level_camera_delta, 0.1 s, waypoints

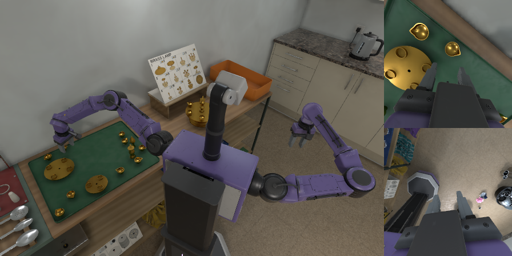R 556 803 797, 0 100 0, 100 0 -3, 42. L -672 965 887, -18 98 8, 39 0 92, 53. Base. Camera 1832, 3 67 74, 100 -4 0

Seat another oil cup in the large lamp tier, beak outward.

R500501499 L470500515500501500500 B500500500
